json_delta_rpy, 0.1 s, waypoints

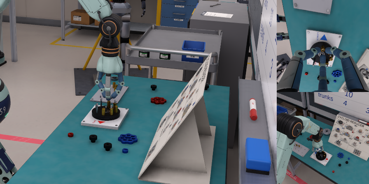R 448 79 75, 0 0 -100, 96 -29 0, 16, tips 0 -16 147, 14 8 147, -14 8 147. Base. Camera 957 -1376 656, -25 90 -34, 96 28 5

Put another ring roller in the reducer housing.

{"arm": {"position": {"x": -9.6, "y": 44.9, "z": 18.1}, "rotation": {"roll": -0.3, "pitch": 0.0, "yaw": 0.8}, "grip": 0.14, "thumb": {"thumb_x": 0.0, "thumb_y": -2.0, "thumb_z": 0.0}, "index": {"index_x": 2.0, "index_y": 1.0, "index_z": 0.0}, "middle": {"middle_x": -2.0, "middle_y": 1.0, "middle_z": 0.0}}}
